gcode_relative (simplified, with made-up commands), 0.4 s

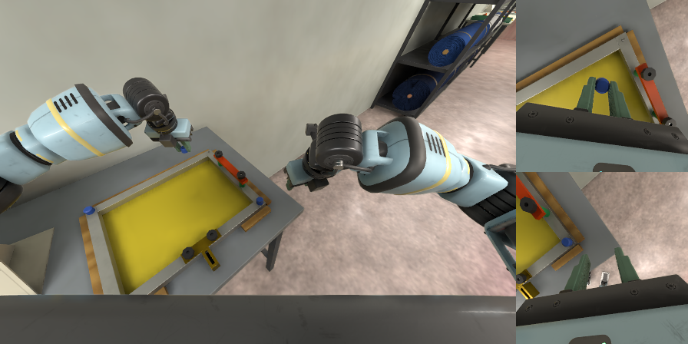R 457 -111 144, 33 10 -94, 30 -95 0, 42. L 608 250 145, 33 1 -94, 1 -100 -1, 22. Base. Head 0 48. Camera 163 0 519, 67 0 -74, 0 -100 0

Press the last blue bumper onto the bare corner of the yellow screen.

T1 G91 G1 X-9.9 Y-90.9 Z5.9 A-0.1 B-0.3 C-11.2 S41.6
T2 G91 G1 X67.9 Y-31.0 Z-35.8 A-0.1 B0.3 C-3.4 S0.2
